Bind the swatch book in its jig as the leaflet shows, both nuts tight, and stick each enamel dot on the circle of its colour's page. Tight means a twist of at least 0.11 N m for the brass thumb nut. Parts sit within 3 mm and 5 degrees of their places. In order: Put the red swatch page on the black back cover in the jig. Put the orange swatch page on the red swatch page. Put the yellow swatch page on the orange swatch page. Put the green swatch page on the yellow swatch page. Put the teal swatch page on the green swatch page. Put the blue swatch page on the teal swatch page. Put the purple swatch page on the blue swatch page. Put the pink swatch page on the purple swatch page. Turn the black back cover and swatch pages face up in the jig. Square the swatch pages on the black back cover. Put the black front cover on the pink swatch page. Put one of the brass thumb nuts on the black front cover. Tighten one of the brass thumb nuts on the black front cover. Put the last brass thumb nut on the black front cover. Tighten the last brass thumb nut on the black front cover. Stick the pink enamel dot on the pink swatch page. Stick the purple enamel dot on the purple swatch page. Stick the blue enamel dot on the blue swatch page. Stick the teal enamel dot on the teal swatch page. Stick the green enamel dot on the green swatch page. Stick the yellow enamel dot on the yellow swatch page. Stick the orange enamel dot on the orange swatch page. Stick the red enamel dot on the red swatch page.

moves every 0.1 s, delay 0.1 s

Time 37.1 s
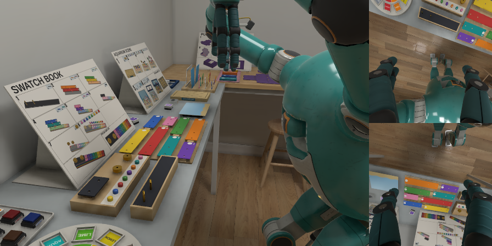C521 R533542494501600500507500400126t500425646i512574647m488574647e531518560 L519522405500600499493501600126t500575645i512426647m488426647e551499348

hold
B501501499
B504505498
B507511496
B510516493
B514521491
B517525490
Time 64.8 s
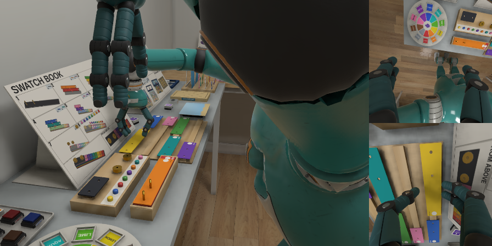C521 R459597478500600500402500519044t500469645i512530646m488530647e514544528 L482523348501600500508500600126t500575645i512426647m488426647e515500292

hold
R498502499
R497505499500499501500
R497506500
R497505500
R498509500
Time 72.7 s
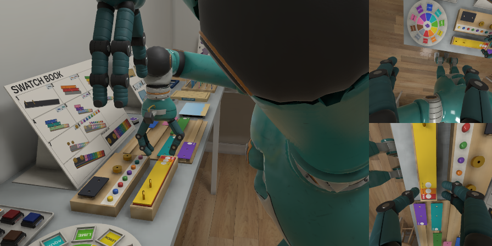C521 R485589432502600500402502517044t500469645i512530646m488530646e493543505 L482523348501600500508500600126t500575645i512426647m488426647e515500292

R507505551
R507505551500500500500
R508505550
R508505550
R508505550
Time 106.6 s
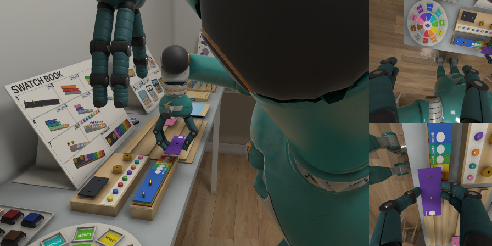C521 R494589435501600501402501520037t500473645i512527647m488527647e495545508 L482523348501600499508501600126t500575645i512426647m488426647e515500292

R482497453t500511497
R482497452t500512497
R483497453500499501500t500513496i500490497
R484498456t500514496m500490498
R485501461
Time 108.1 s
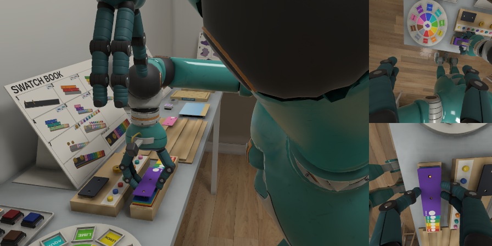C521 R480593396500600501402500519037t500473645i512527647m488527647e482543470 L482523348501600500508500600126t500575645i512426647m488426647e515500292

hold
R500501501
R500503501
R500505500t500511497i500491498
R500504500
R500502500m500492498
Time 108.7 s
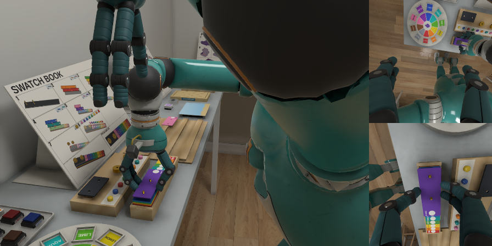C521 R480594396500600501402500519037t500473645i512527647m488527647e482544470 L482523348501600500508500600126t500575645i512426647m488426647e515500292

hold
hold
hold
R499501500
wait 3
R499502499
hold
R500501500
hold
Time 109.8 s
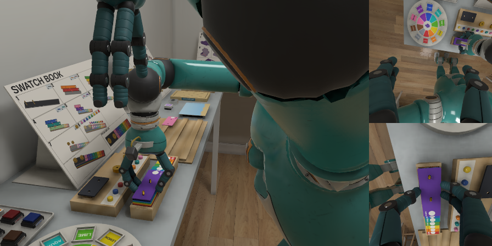C521 R480595396500600501402500518037t500473645i512527647m488527647e482545470 L482523348501600500508500600126t500575645i512426647m488426647e515500292

hold
R500502500
R500505501t500509498i500493498m500494499
Rt500503499i500498499m500498499
Rt500499500i500501500m500501500
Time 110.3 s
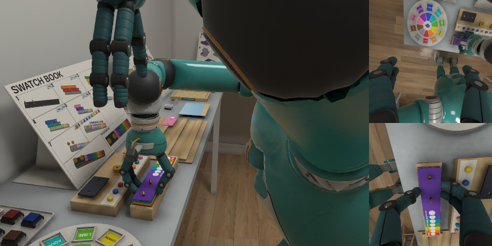C521 R480596396500600501402500518037t500473645i512527647m488527647e482545470 L482523348501600500508500600126t500575645i512426647m488426647e515500292

Rt500498500i500502500m500502500
Rt500497500i500503500m500503500
hold
R500499500
R500492500
R501484502
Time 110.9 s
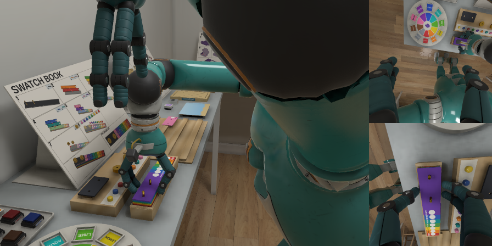C521 R480596397500600501402500518044t500469645i512530647m488531647e482545470 L482523348501600500508500600126t500575645i512426647m488426647e515500292

R502480512
R502481526
R502490539e508494537
R503500547500500500500e512500545
R504503550e516503548
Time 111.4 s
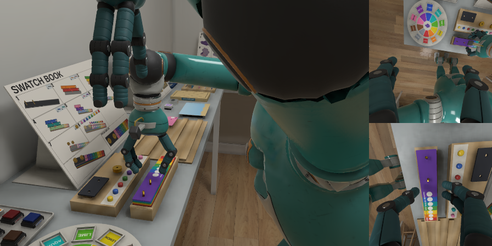C521 R480588407499600501402499519045t500469645i512531647m488531647e483541480 L482523348501600500508500600126t500575645i512426647m488426647e515500292

R503503550e520502548
R503505549e524502548
R503504550
R504504550
R504505550
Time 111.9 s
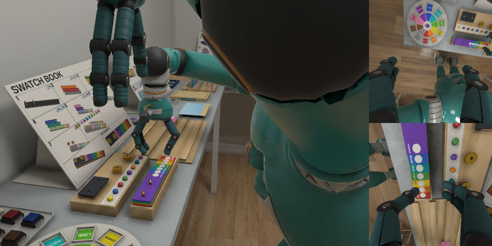C521 R481590435499600500402499519045t500469645i512531647m488531647e495542507 L482523348501600500508500600126t500575645i512426647m488426647e515500292

R503504550500500500500
R503504550
R503504549
R503503550
R504504549500500499500
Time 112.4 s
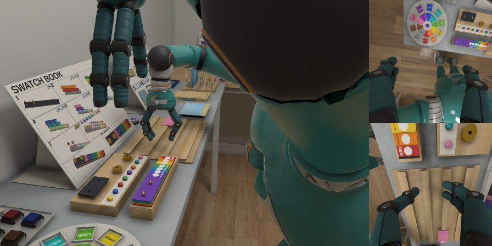C521 R482592463499600500402499519045t500469645i512531647m488531647e516541529 L482523348501600500508500600126t500575645i512426647m488426647e515500292

R504504549
R503504549
R503503550
R503503550
R503504550
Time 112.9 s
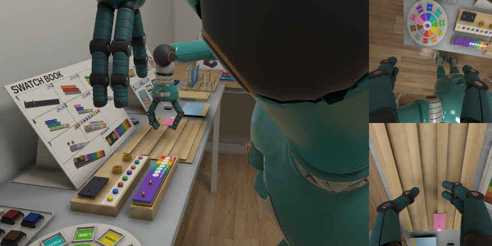C521 R484594490500600500402500518045t500469645i512531647m488531647e540535539 L482523348501600500508500600126t500575645i512426647m488426647e515500292

R504504549
R504504549
R503504547500500500500
R502503541
R502502531
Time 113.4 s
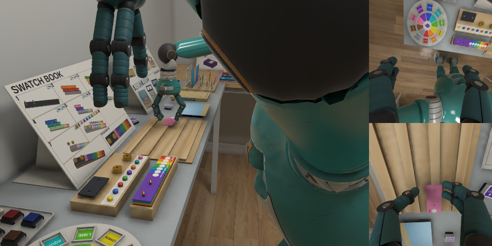C521 R485596517500600499402500518045t500469645i512531647m488531647e555528540 L482523348501600500508500600126t500575645i512426647m488426647e515500292

R502502519
R501501509
hold
hold
hold
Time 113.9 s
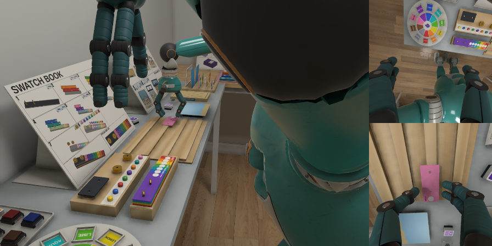C521 R485597527500600500402500518045t500469645i512531647m488531647e558526540 L482523348501600500508500600126t500575645i512426647m488426647e515500292

R500504500
R500509501500501500500
R500513501
R500515501500501500500
R501512500
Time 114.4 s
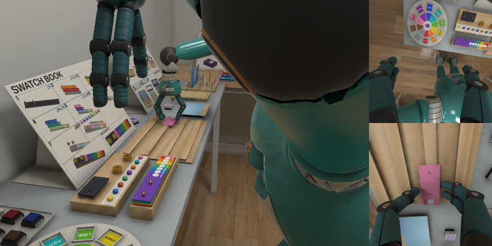C521 R485601528500600500402500519045t500469645i512531647m488531647e557527540 L482523348501600500508500600126t500575645i512426647m488426647e515500292

R500508500
R500504500
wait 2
Rt500504500i500496500m500496500
Ri500495500
Rm500495500
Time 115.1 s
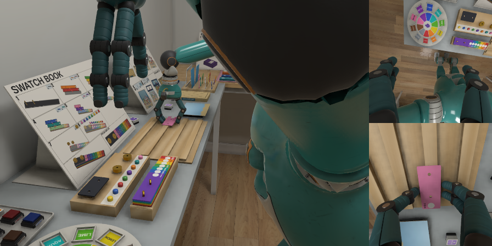C521 R485604528500600500402500520044t500469645i512530646m488530646e557527541 L482523348501600500508500600126t500575645i512426647m488426647e515500292

Rt500505499
Rt500517495i500488497m500488497
Rt500527490i500480494m500481494
Ri500480494m500480494
R501496500t500523492m500481494
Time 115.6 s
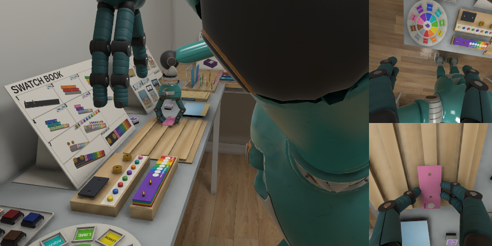C521 R485604528500600500402500520036t500473645i512527646m488526646e557527541 L482523348501600500508500600126t500575645i512426647m488426647e515500292

R501490500t500521493i500482495m500482495
R500485500t500516495i500486496m500486496
R500485500
R500491500
hold
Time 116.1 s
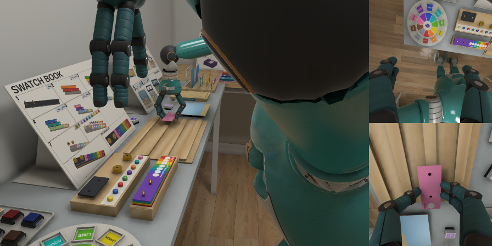C521 R485599528500600500402500520036t500473645i512527646m488526646e558526540 L482523348501600500508500600126t500575645i512426647m488426647e515500292

hold
R500492498
R500483493
R499481479
R498485463
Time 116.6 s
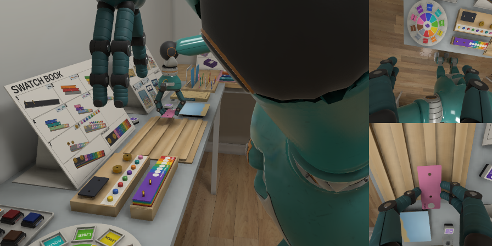C521 R485594526500600500402500520036t500473645i512527646m488526646e558526540 L482523348501600500508500600126t500575645i512426647m488426647e515500292

R497492453
R496496449
R496498446e470513500
R496499446500499500500e465512497
R496499447
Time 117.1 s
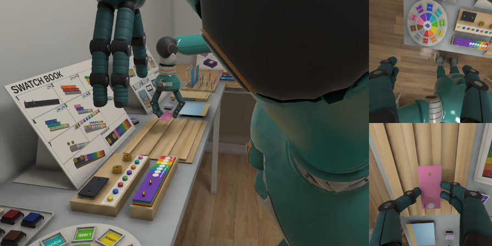C521 R484590501500600500402500520036t500473645i512527646m488526646e548531540 L482523348501600499508500600126t500575645i512426647m488426647e515500292

R497499446
R496498447
R496499446
R496499447
R496499446
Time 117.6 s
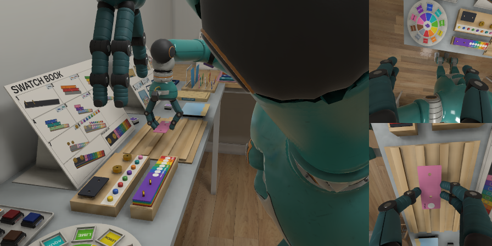C521 R483589471500600500402500519036t500473645i512527646m488526646e523539533 L482523348501600499508500600126t500575645i512426647m488426647e515500292

R496499446500499500500e452506464
R496499447e456503461
R496498446e460500458
R496498446e463501454
R496498446e468500454
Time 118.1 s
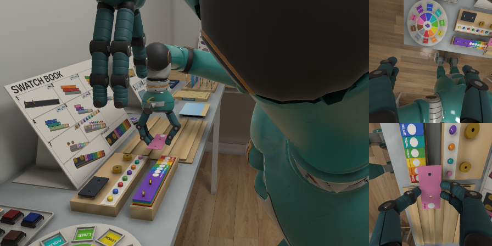C521 R482588441500600501402500518036t500473645i512527646m488526646e498542512 L482523348501600499508501600126t500575645i512426647m488426647e515500292

R497499447
R497498447
R497499447
R496499449499499500500
R497502455
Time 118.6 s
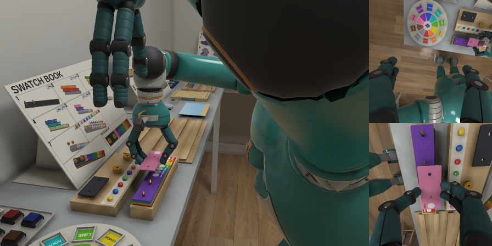C521 R481587414500600501402500518036t500473645i512527646m488526646e484541484 L482523348501600499508500600126t500575645i512426647m488426647e515500292

R498508471
R499512487
R499511496
R500508499
R500505500
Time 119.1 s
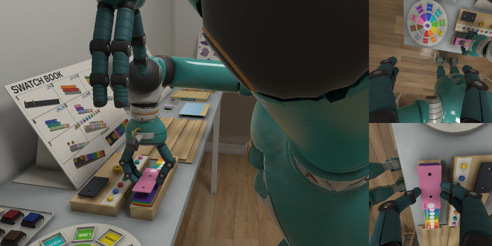C521 R480591397500600500402500517036t500473645i512527646m488526646e482543471 L482523348501600499508500600126t500575645i512426647m488426647e515500292

R500503500
hold
hold
hold
R500503501
R500505501
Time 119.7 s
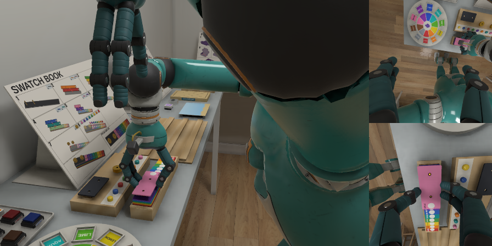C521 R480593397500600500401500517036t500473645i512527646m488526646e482544471 L482523348501600500508500600126t500575645i512426647m488426647e515500292

R500505500
R500504500
hold
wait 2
R500501499
hold
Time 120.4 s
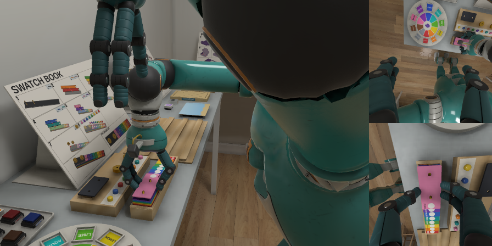C521 R480595397500600500401500517036t500473645i512527646m488526646e482546471 L482523348501600500508500600126t500575645i512426647m488426647e515500292

hold
hold
hold
R500502501
R500504501t500512497i500489497m500489497
Rt500504499i500496499m500496499
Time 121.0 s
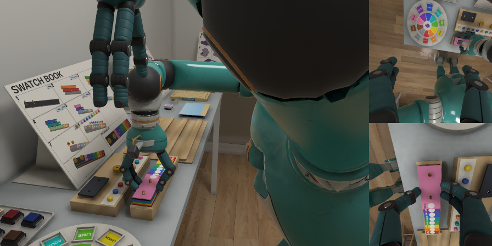C521 R480595397500600500401500517036t500473645i512527646m488526646e482546471 L482523348501600500508500600126t500575645i512426647m488426647e515500292

Rt500499500i500501500m500501500
Rt500498500i500502500m500502500
Ri500502500m500502500
hold
R500499500
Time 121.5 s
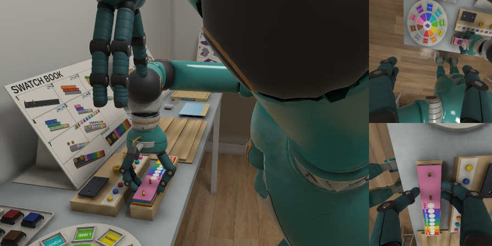C521 R480596397500600500401500517041t500470645i512529646m488528646e482546471 L482523348501600500508500600126t500575645i512426647m488426647e515500292

R500491500
R497483500
R484482502
R470486505500501500500
R457494507
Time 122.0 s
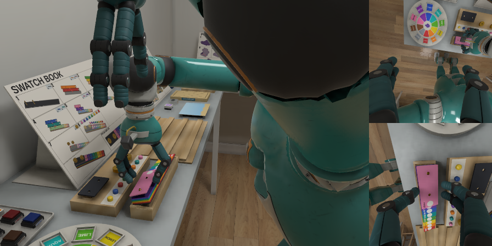C521 R475590398500600500402500517042t500469645i512529646m488529646e482543471 L483523348501600500508500600126t500575645i512426647m488426647e515500292

R451503508500501500500e500497498
R449511509
R454513507501501501500t500502500
R467506505t500501500i500501500m500501500
R480503503t500499500
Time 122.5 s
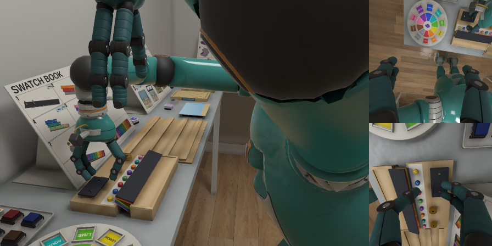C521 R450591401501600500402501519041t500471645i512529646m488529646e482543468 L482523348501600500508500600126t500575645i512426647m488426647e515500292

R490501501
Rt500498501
hold
Rm500501500
R500501500
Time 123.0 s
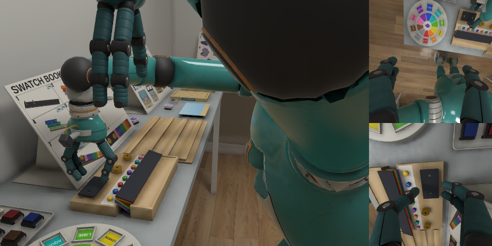C521 R446592402500600500402500519044t500469645i512530646m488530646e482543467 L482523348501600500508500600126t500575645i512426647m488426647e515500292

R500505501
R501510501499499500500
R501513500
R500514500
R500512500
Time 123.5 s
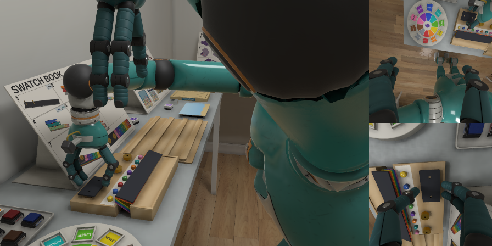C521 R447595402500600500402500518044t500469646i512530646m488530646e481545468 L482523348501600500508500600126t500575645i512426647m488426647e515500292

R500509500
R500505500
hold
Rt500504500i500496500m500497500
Rt500505500m500496500
Ri500496500
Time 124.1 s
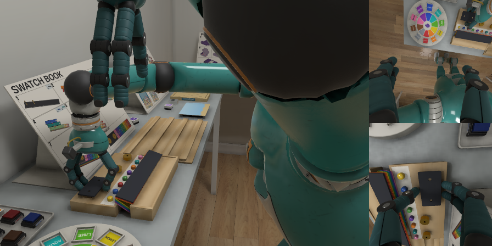C521 R447599402500600499402500518044t500469645i512530646m488530646e481547468 L482523348501600500508500600126t500575645i512426647m488426647e515500292

Rt500501500i500501501m500499501
Rt500511497i500493499m500493499
Rt500522493i500485496m500486496
R499502500t500526490i500481494m500482494
R500496500t500522492i500483495m500484495
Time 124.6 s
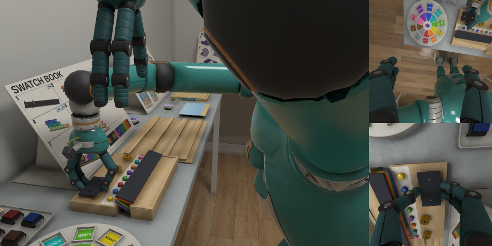C521 R447599402500600499402500518037t500472645i512526646m488527646e481547468 L482523348501600500508500600126t500575645i512426647m488426647e515500292

R500490500t500521493m500484496
R500485500t500517495i500486496m500487497
R500486500t500515496i500487497m500488498
R500491500m500488497
hold
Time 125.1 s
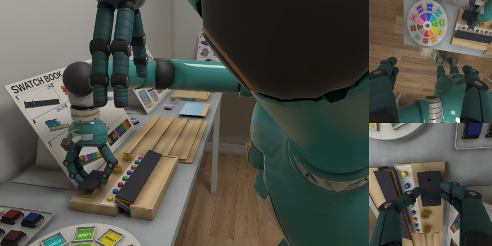C521 R447594402500600500402500518036t500473645i512526646m488527646e481544467 L482523348501600500508500600126t500575645i512426647m488426647e515500292

hold
hold
R503493500t500514496i500488497m500489497
R509486498
R522486494i500489497m500490497e501489504
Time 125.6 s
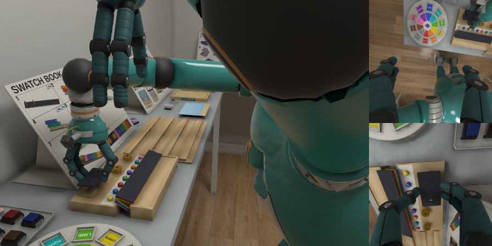C521 R447592402500600500402500518037t500472645i512526646m488527646e482543468 L482523348501600500508500600126t500575645i512426647m488426647e515500292

R536491491501501500500
R545495489
R548498488
R546501489500501499500
R541503490
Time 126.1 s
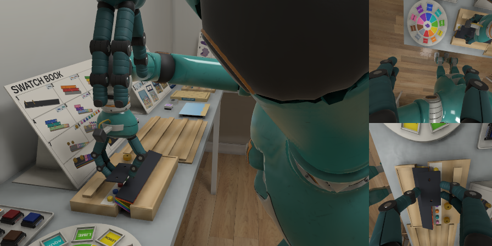C521 R467587398499600500402499519037t500472645i512526646m488527646e482541469 L482523348501600500508500600126t500575645i512426647m488426647e515500292

R526508493500501499500
R512513497
R503512499
R500508500
R500504500
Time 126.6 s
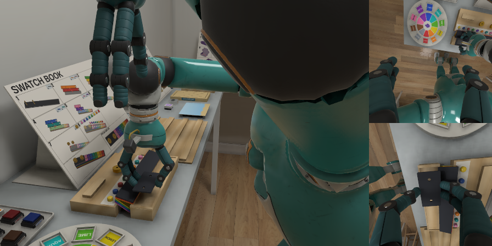C521 R480591395500600500402500521037t500472645i512526646m488527646e482544468 L482523348501600500508500600126t500575645i512426647m488426647e515500292

R500503500
hold
hold
hold
R500500499
hold
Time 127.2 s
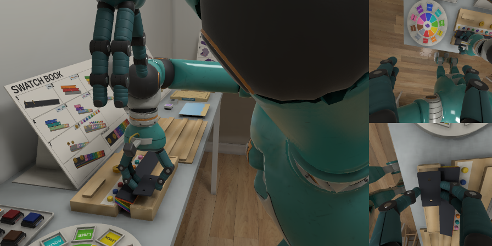C521 R480593395500600500402500521037t500472645i512526646m488527646e481544469 L482523348501600500508500600126t500575645i512426647m488426647e515500292

R499500499
hold
hold
Rt500515496i500488497m500489497
hold
R501500501
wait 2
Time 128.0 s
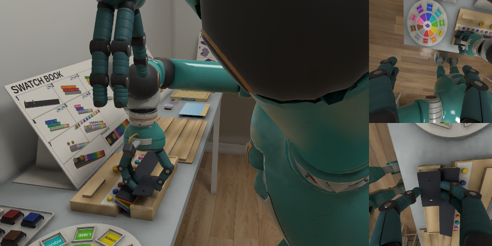C521 R480593395500600500402500521037t500472645i512526646m488527646e481544468 L482523348501600500508500600126t500575645i512426647m488426647e515500292

hold
R500502500
R500504500499500501500
R500505500
R500504500500500500500
hold
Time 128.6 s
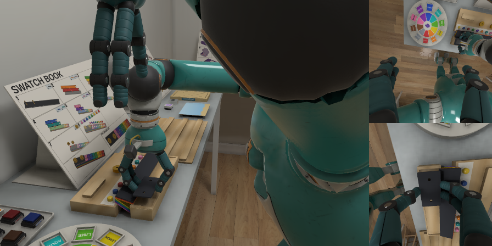C521 R480594395500600499402500521037t500472645i512526646m488527646e481545469 L482523348501600500508500600126t500575645i512426647m488426647e515500292

R499501500
hold
hold
R500492500
R499484501
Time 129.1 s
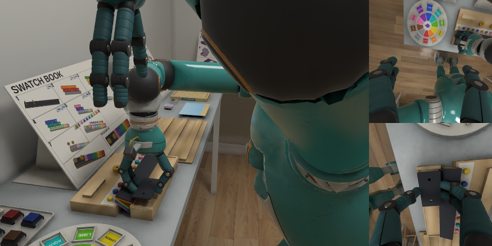C521 R480595395500600500402500521037t500472645i512526646m488527646e481546469 L482523348501600500508500600126t500575645i512426647m488426647e515500292

R489482503t500514496
R477486506e501489502
R464493509500499500500e501494504
R455498511e500497500
R452501512500499500500
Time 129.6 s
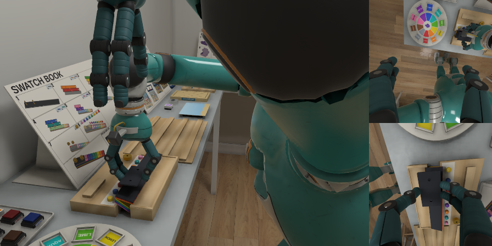C521 R470588397500600500402500520037t500472645i512526646m488527646e482541470 L482523348501600500508500600126t500575645i512426647m488426647e515500292

R453502511500499500500
R463510509
R474518506500499501500
R487521503
R496519501
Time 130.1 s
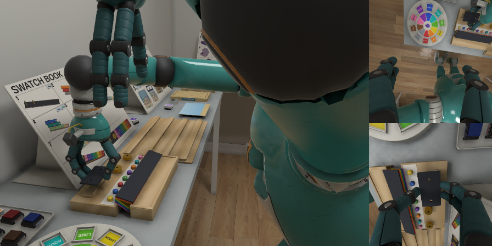C521 R448592402501600500402501518037t500472645i512526646m488527646e481543467 L482523348501600500508500600126t500575645i512426647m488426647e515500292

R500514500
R500509500t500511497i500491497m500492498
Rt500504499i500497499m500497499
R500501500t500499500i500501500m500501500
Rt500498500i500502500m500502500
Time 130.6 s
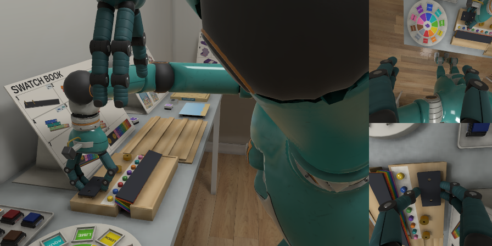C521 R447599402500600500402500518037t500472645i512526646m488527646e481547468 L482523348501600500508500600126t500575645i512426647m488426647e515500292

Rt500496500i500503500m500503500
Rt500495500i500504500m500504500
Ri500504500m500504500
Rt500496500i500504500
hold
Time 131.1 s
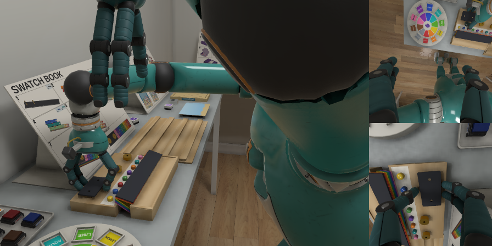C521 R447599402500600500402500518047t500467645i512531646m488531646e481547468 L482523348501600500508500600126t500575645i512426647m488426647e515500292

Rt500499500m500502500
hold
Rt500501500
hold
R500500500
R500496500
R500491500m500499500
R500485500
R500483500
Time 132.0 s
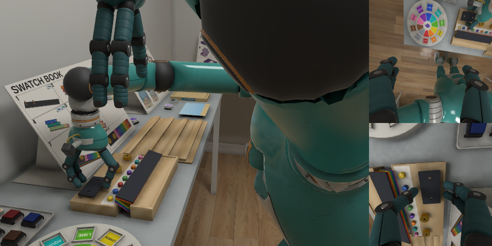C521 R447596402500600500402500518049t500466645i512533646m488533646e481546468 L482523348501600500508500600126t500575645i512426647m488426647e515500292

R500483500m500500501
R500487500e500490498
R500493500t500499500e500491498
R500498500e500496499
Re500499500
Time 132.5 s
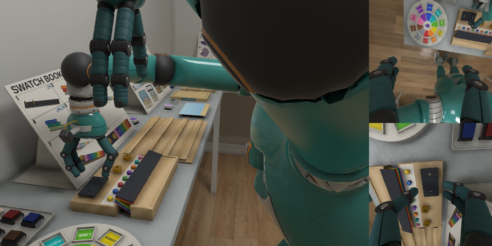C521 R446589402500600500402500518049t500466645i512533646m488533647e482541467 L482522348501600500508500600126t500575645i512426647m488426647e515500292

hold
R501498500500498500500t500496501i500505501m500505500
R506493499500486501500t500488501i500512501m500512500
R513489501500472503500t500489500i500511500
R522488511500467505500
